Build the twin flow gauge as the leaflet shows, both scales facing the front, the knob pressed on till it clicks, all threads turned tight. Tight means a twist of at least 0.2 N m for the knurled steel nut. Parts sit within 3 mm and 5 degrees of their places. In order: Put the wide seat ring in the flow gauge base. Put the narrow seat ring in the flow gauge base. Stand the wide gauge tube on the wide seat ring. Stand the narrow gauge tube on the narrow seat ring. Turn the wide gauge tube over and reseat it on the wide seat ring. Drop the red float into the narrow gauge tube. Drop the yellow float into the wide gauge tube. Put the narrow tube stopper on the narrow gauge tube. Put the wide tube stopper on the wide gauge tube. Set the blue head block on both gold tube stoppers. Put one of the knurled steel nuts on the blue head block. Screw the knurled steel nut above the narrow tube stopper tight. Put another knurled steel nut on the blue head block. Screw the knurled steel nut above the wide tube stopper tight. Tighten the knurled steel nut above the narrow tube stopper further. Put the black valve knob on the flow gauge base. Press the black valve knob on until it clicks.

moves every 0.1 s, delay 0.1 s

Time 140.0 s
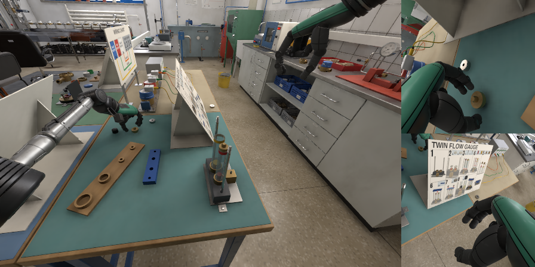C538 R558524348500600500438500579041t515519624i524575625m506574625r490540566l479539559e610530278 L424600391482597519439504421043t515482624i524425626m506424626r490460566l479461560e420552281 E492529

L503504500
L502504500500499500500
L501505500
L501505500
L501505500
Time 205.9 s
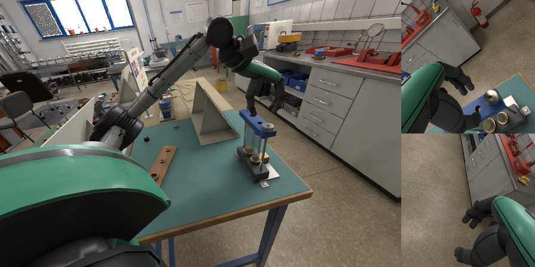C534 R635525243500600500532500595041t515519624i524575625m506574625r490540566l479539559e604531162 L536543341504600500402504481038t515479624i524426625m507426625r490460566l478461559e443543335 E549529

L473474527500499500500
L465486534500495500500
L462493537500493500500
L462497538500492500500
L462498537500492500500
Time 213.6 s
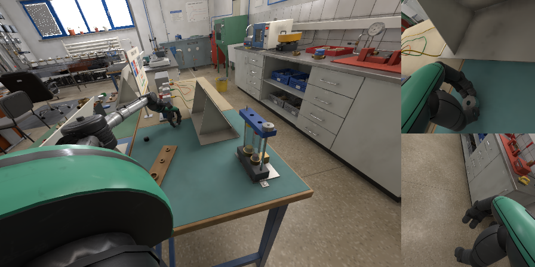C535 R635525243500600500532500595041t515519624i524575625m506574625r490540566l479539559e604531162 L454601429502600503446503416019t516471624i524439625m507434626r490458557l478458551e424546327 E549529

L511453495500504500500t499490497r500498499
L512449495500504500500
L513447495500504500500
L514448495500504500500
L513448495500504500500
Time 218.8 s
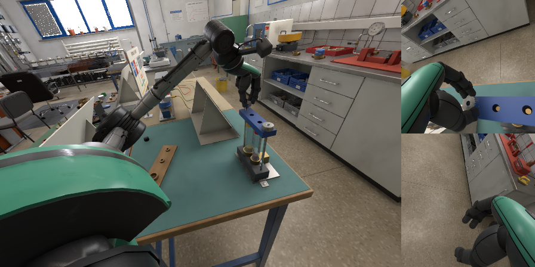C534 R635525243500600500532500595041t515519624i524575625m506574625r490540566l479539559e604531162 L533552363502600502426503433019t515470624i523439625m506435626r490457556l478458551e441547334 E549529

hold
L501501500501499500500
L501502500
L500500500500500500500
L500499500
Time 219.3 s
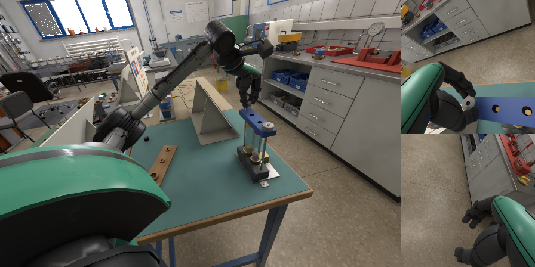C534 R635525243500600500532500595041t515519624i524575625m506574625r490540566l479539559e604531162 L533552364502600503426504432019t515470624i523439625m506435626r490457556l478458551e441547334 E549529

hold
hold
hold
hold
hold
L500501500
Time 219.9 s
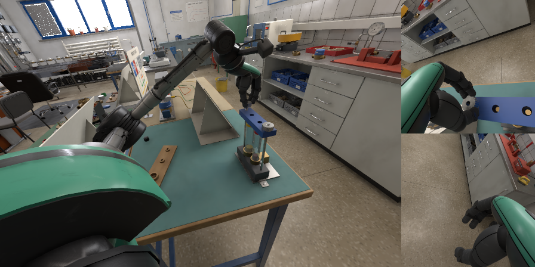C534 R635525243500600500532500595041t515519624i524575625m506574625r490540566l479539559e604531162 L533552363502600503426504433019t515470624i523439625m506435626r490457556l478458551e441547334 E549529

L500502499
L500503499
L500505500
L500505500
L500505500
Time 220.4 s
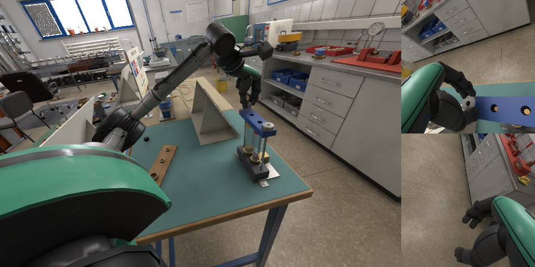C535 R635525243500600500532500595041t515519624i524575625m506574625r490540566l479539559e604531162 L533554363502600503426504433019t515471624i523439625m506435626r490457556l478458551e440548334 E549529

L500504500
L500504500
L500499500
hold
hold
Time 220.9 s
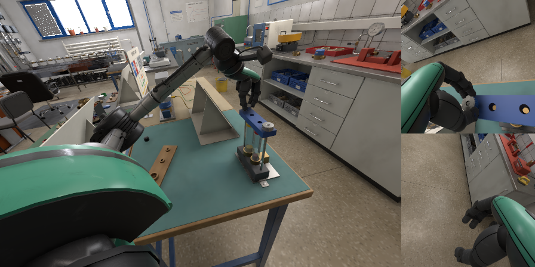C534 R635525243500600500532500595041t515519624i524575625m506574625r490540566l479539559e604531162 L533554363502600503426504433019t515471624i523440625m506435625r490457556l478458551e440548334 E549529

L500500500
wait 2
Lt500493499i500501500m500505498
Lt500499500i500500501m500501500
Lt500501500i500499500m500499500
Lt500501500i500498500m500498500
Lt500502500i500497500m500498500
Lt500502500i500497500m500497500
Lt500503500i500497500
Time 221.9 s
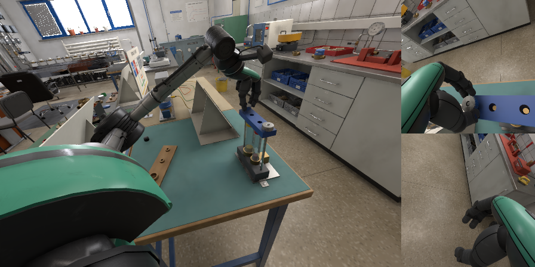C534 R635525243500600500532500595041t515519624i524575625m506574625r490540566l479539559e604531162 L533555363502600503426504433025t515474624i523437625m506432626r490457556l478458551e440548334 E549529

Li500497500m500498500r500501501l500500501
Lt500501500i500496500r500502503l501502503
L500500500i501496500r500504505l501503504
L499500501r500502506l500501503
L497500503l500501502
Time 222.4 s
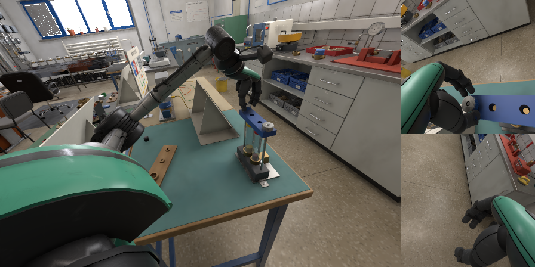C534 R635525243500600500532500595041t515519624i524575625m506574625r490540566l479539559e604531162 L533555363502600503426504433030t515476624i524431625m506430626r490460561l478460555e440548334 E549529

L495499505l500500502
L494499506r500500502
L491500508r500500502l500500502
L488500512r500500502
L489499512r500500502l501500502
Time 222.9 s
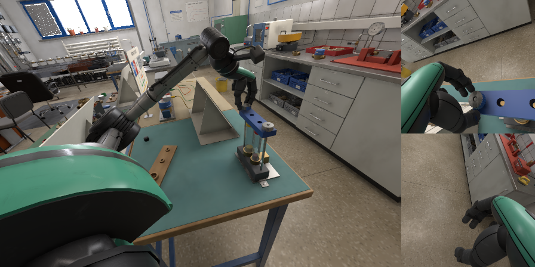C534 R635525243500600500532500595041t515519624i524575625m506574625r490540566l479539559e604531162 L529555368502600503426504433030t515476624i524431625m506430626r490460565l478461557e436546333 E549529

hold
L499500501
Ll500500501
hold
L495500498
L488500496
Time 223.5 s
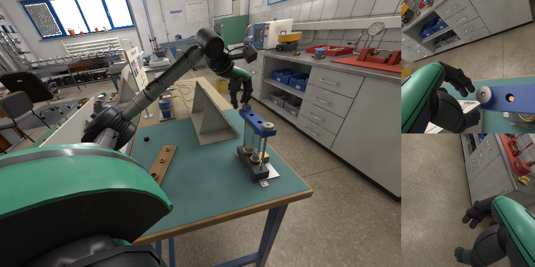C535 R635525243500600500532500595041t515519624i524575625m506574625r490540566l479539559e604531162 L527555369502600503426503433030t515476624i524431625m506430626r490460566l479461559e434546332 E549529

L490500492
L501500488
L511500486
L515500485
L517500481
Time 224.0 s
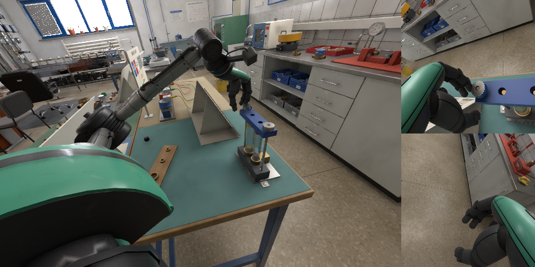C535 R635524243500600499532501595041t515519624i524575625m506574625r490540566l479539559e605531161 L528555364503600503427504432034t515476624i523424626m506430626r490460566l478461559e434545331 E549529

L517500478
L515499479i500509499
L513500480i500504500m501508498
L514499494i500500501m500508497
L518500514i500499500m500502499
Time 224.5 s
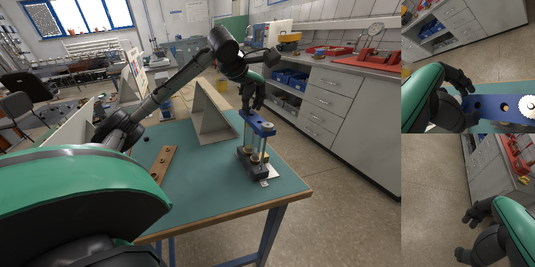C534 R635525243500600500532500595041t515519624i524575625m506574625r490540566l479539559e605531163 L536555356503600503426504432030t515476624i524432625m507431625r490460566l478461559e442549335 E549529

L513501525i500499500
L499500522m500498501
L488499517i500499500
L484498515
L483499517500499500500t494500500
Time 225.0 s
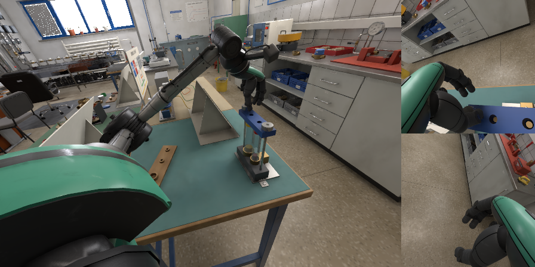C534 R634525243500600500532500595041t515519624i524575625m506574625r490540566l479539559e604531163 L536555366503600502426503433033t524478625i524430625m506430625r490460566l478461559e443549335 E549529

L482500520
L478501515
L473501500t491489498
L480500486t499497499
L496498481t501500500
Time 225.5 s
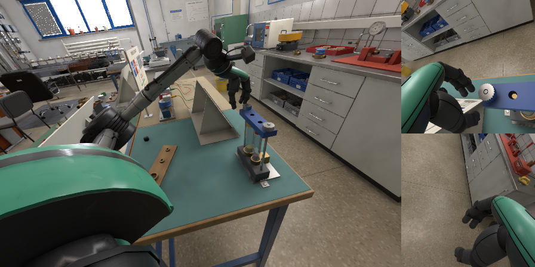C535 R635525243500600499532501595041t515519624i524575625m506574625r490540566l479539559e605531162 L525555368502600502427503432030t512475624i524430625m506430625r490460566l478461559e432545331 E549529

L510499482
L515501485
L518501482e514503505
L516500480t501500500i501509499e512504504
L514499479i500509499
